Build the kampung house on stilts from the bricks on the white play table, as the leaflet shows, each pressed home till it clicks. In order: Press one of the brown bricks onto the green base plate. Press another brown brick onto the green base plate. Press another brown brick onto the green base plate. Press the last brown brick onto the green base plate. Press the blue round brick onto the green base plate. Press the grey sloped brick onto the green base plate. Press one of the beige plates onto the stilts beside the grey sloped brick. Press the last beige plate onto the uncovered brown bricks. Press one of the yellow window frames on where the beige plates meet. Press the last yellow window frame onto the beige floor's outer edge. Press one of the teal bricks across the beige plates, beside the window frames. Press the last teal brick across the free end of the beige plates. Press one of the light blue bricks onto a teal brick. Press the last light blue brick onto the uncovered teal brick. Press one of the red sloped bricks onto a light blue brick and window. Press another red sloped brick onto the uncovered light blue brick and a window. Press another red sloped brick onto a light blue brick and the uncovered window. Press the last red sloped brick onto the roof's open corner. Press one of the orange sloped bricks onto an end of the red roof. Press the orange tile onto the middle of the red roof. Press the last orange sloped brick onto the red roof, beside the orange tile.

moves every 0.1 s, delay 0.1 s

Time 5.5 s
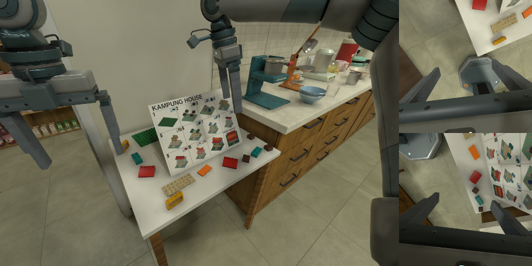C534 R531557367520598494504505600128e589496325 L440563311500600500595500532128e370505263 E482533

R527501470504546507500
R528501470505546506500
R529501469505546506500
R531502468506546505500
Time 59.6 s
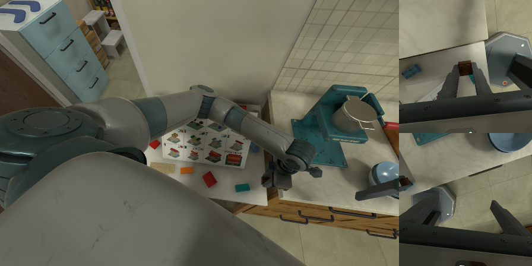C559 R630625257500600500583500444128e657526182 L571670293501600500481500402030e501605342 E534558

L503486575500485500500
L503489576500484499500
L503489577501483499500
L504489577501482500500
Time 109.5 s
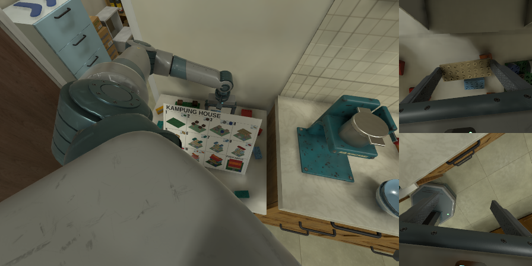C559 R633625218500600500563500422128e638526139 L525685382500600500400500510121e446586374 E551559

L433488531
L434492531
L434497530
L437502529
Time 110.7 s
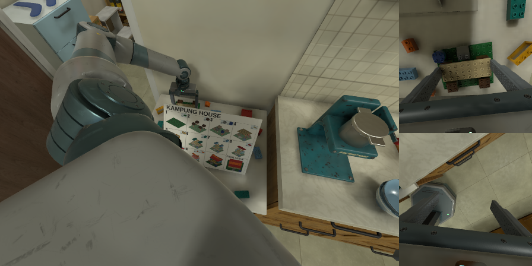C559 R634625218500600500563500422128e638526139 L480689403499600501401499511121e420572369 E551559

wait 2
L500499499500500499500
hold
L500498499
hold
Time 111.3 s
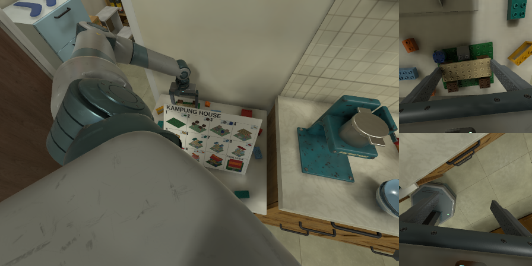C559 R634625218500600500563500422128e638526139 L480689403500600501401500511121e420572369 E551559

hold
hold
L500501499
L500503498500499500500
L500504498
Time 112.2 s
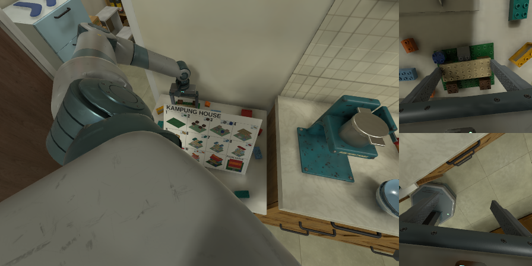C559 R634625218500600500563500422128e638526139 L480690403500600501400500510121e420573369 E551559

L501499502e505499503
L503499500
L503499498
L501500495
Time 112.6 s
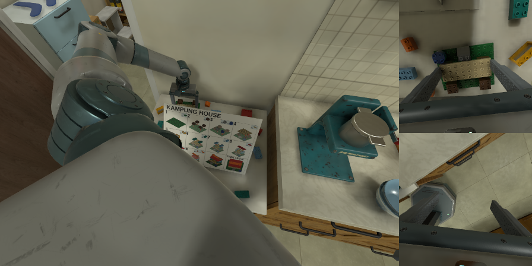C559 R634625218500600500563500422128e638526139 L481690403500600501400500510121e421572370 E551559

L498500495
L498503497
L498506500
L499509501
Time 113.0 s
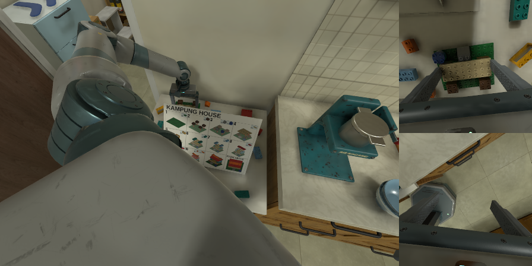C559 R634625218500600500563500422128e638526139 L481690403500600501400500510121e421572370 E551559

L499512501
L499513501
L499510501
L499504501
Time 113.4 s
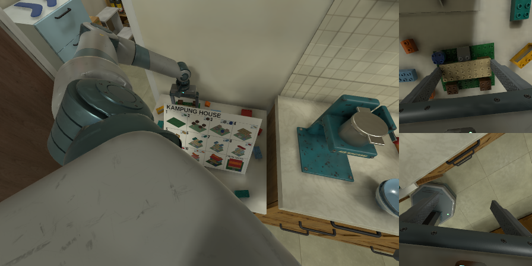C559 R634625219500600500563500422128e638526140 L481691404500600501400500510121e421573371 E551559

L499499501
L499498501
L499498500
hold
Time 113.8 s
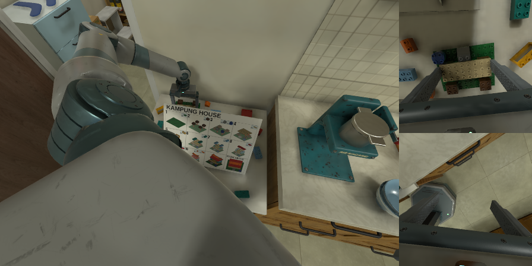C559 R634625218500600500563500422128e638526139 L481691403500600500400500510121e421572369 E551559

hold
hold
hold
hold
L500499499500500500510
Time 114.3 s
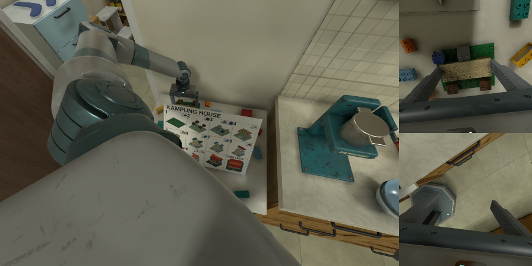C559 R634625218500600500563500422128e638526139 L480691403500600500400500510121e421572369 E551559

hold
L499498499
hold
hold
L500494499500497500500
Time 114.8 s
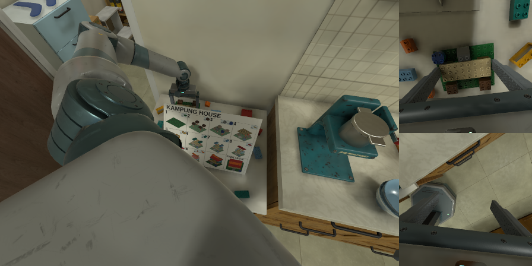C559 R634625218500600500563500422128e638526139 L480691403500600500400500510128e421572369 E551559

L500489499500492500500
L501485499500481500500
L502483498500470500500
L502483498500462500500
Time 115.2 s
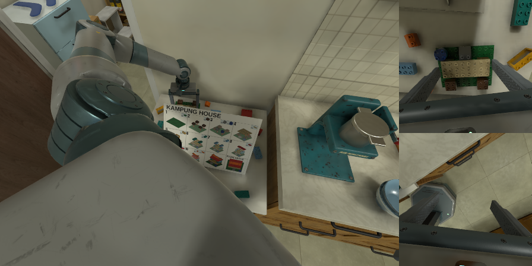C559 R634625218500600500563500422128e638526139 L481688403500600500400500496128e420571369 E551559

L503484497500458500500
L503486497500456500500
L503486497500456500500
L503485497500456500500
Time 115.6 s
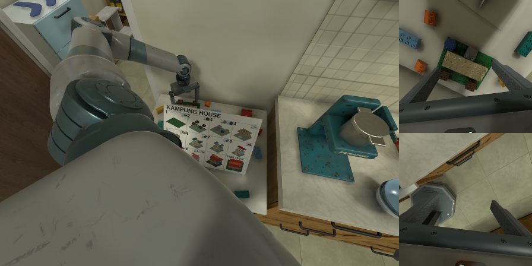C559 R634625218500600500563500422128e638526139 L482682402500600500415500448128e418569369 E551559

L503485497500457500500
L502486497500461500500
L503487497500468499500
L502490497500477500500
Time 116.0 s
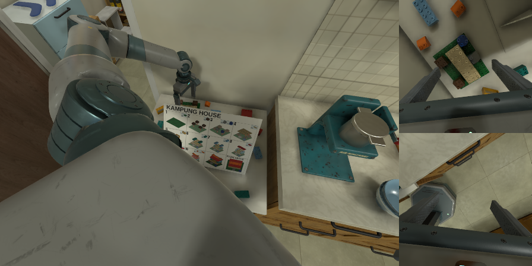C559 R634625218500600500563500422128e638526139 L483678402500600500450500413128e417567369 E551559

L502492498500485500500
L501495498500492500500
hold
hold
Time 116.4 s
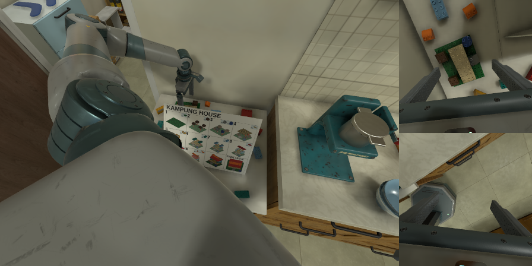C559 R634625218500600500563500422128e638526139 L483675401500600500467500406128e416566369 E551559

hold
B500500501
B499498510
B497495527
B494491546
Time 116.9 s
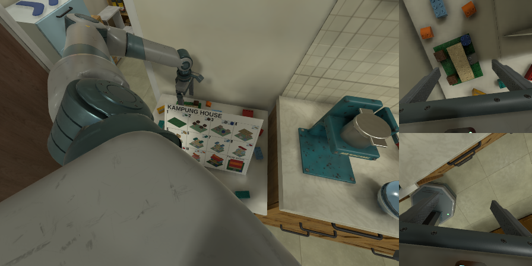C559 R634625218500600500563500422128e637526138 L483675401500600500467500406128e418566369 E551559

B493489558
B493488562
B493489559
B494491550
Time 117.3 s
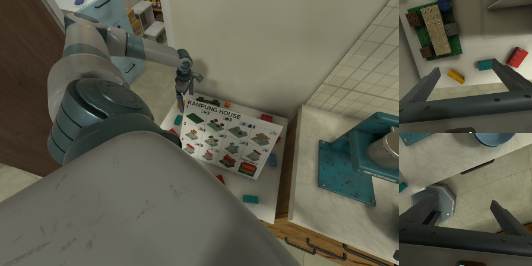C559 R634624218500600500563500422128e637526137 L483675401500600500467500406128e420566371 E551559

B496494534
hold
hold
hold
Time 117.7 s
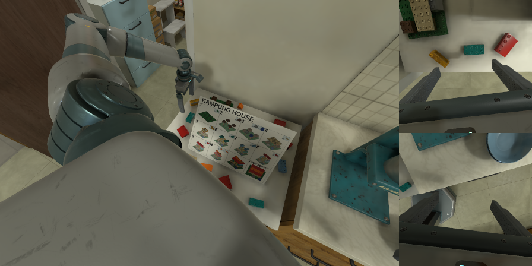C559 R634625218500600500563500422128e638526139 L484675401500600500467500406128e417566369 E551559

hold
hold
hold
hold
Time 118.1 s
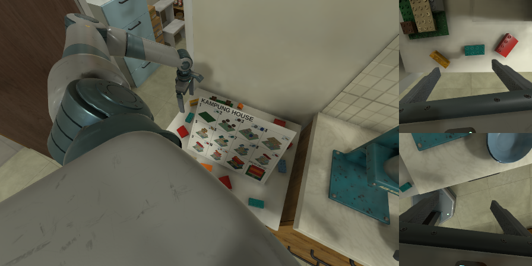C559 R634625218500600500563500422128e638526139 L483675401500600500467500406128e416566368 E551559

hold
hold
E490500
E468499
E444499
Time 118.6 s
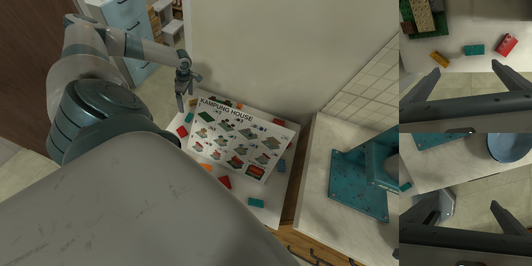C559 R634625220500600500564500423128e640526141 L480675401500600500469500405128e414566367 E550559

E433499
E444499
hold
hold
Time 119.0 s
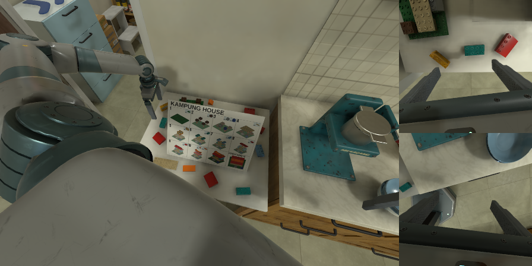C559 R631625253500600500581500441128e656526177 L439675390500600500493500400128e383566342 E536558

hold
hold
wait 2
L500499498
L499499490500497500500
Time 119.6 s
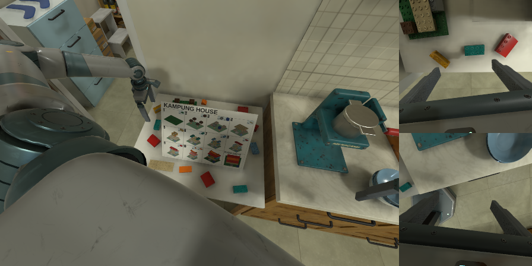C559 R630625257500600500583500444128e658526182 L434675388500600500496500400128e379566338 E534558

L499499479500493500500
L497499461500484500500
L497499444500475500500
L498500433500467500500
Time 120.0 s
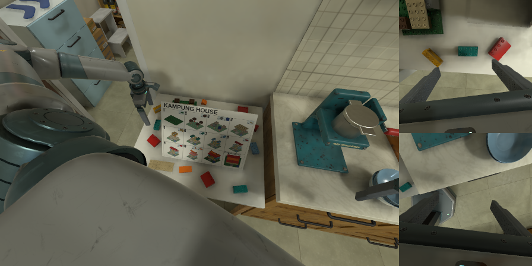C559 R630625257500600500583500444128e658526182 L433676380500600500508500400128e377564336 E534558

L502502429500462500500
L509505430500458499500
L515508434499457499500
L522512437499456499500
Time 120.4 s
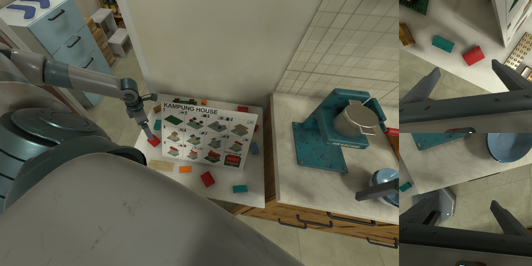C559 R631625257500600500583500444128e658526183 L435677354500600501557501418128e371559331 E534558

L527515439499456500500
L532518439499457500500
L533520439500458500500
L530524446500463499500
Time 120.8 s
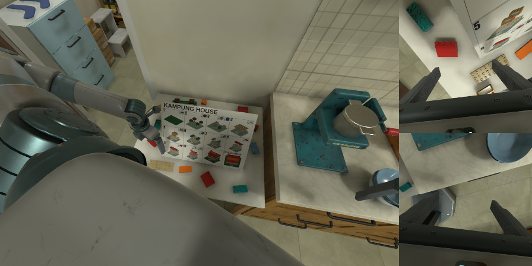C559 R631625257500600500583500444128e658526183 L444682335499600500587501451128e373566332 E534558

L525528455500470499500
L516528471499480499500e516536501
L508523484499489500500
L502514495500495500500
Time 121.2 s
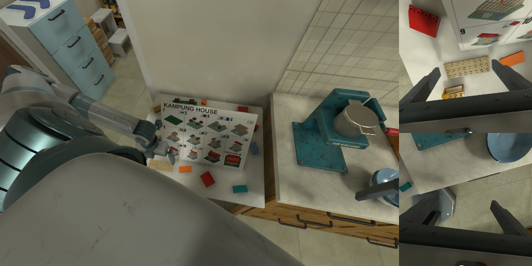C559 R630625257500600500583500444128e658526183 L452692321500600500599500483128e379581332 E534558

L500507498
hold
hold
L500499499
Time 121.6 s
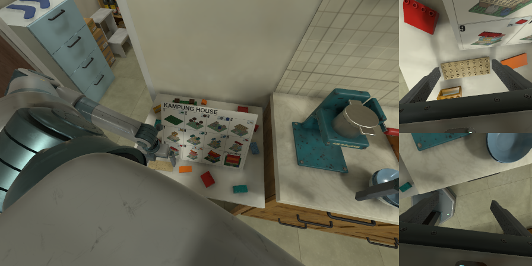C559 R630625257500600500583500444128e658526183 L453695320500600500599500486128e380584333 E534558

hold
L500501499
L499503500
L499505500
L499506499
L500505499
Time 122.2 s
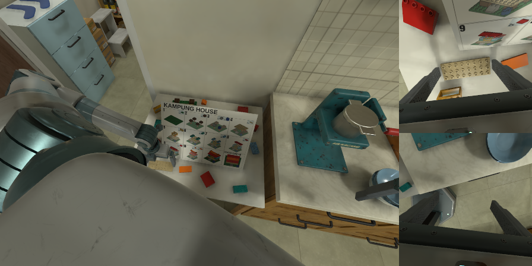C559 R630625257500600500583500444128e658526183 L452696320500600500599500486128e380585332 E534558

L500504499
hold
hold
L500500499500500500460
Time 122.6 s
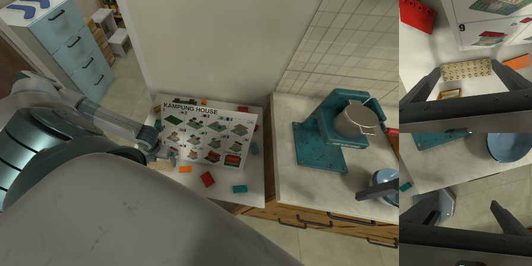C559 R630625257500600500583500444128e658526183 L452697320500600500599500486128e381586332 E534558

L500500499500500500460
L499499499500500500460
L499499500500500500490
L499499500500500500490
L500500500500500500490
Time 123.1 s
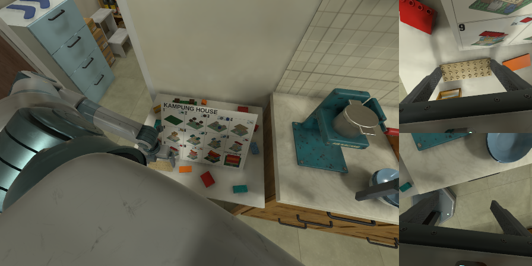C559 R630625257500600500583500444128e658526183 L452697320500600500599500485121e381586332 E534558

hold
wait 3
L498491499
L495481502
L482468510
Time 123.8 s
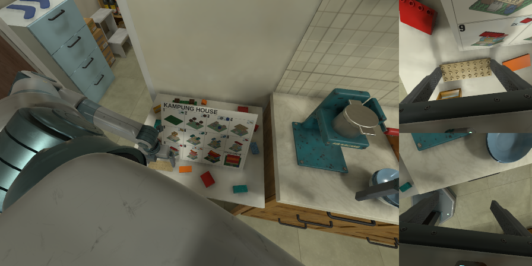C559 R630625257500600500583500444128e658526183 L452697320500600500599500485121e381586332 E534558

L467461519500499500500
L452462528
L444466534
L446472542500499500500
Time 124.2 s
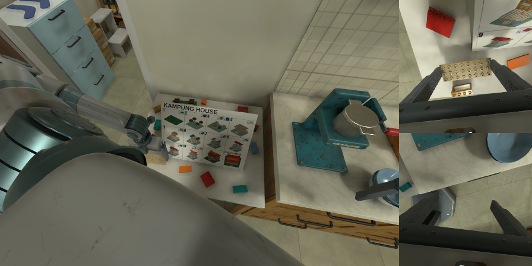C559 R630625257500600500583500444128e658526182 L443685326500600500599500486121e373570331 E534558

L453477551
L469483561500499500500
L484488569500499500500
L499493573
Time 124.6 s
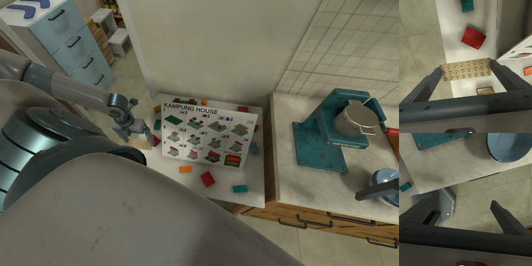C559 R631625257500600500583500444128e658526183 L427677343500600500599500487121e367551327 E534558

L510497575501498501500
L519499574
L526500572
L534501568501499500500e533542528
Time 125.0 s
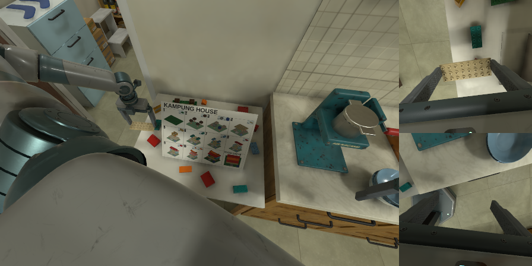C559 R631625257500600500583500444128e658526183 L428675369500600499599500489121e371558331 E534558

L541502563
L549503559501499500500
L555503555
L558503552501499501500
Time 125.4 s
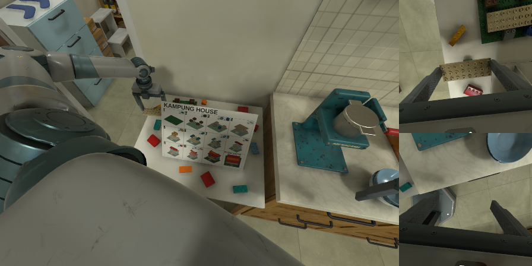C559 R630625257500600500583500444128e658526182 L444676394500600499600499490121e389576343 E534558

L559504551501499501500
L558505550e571527531
L557507549502499500500e574522529
L549514542502499501500e571518523
